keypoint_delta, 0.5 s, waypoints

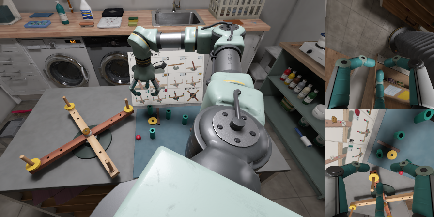R -74 477 544, 0 100 0, -4 0 -100, 53, tips 0 -34 135, 30 17 136, -30 17 135. L -467 340 -182, 0 100 0, 47 0 88, 22, tips 0 19 133, 17 -10 133, -16 -9 133. Base. Head -61 47. Camera 636, 0 73 68, 100 0 0

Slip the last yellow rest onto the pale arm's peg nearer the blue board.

R525604448526500498473500501t500500500i500500500m499500500 L499500500503501504498501496t500501500i500500500m500499500 B500500500
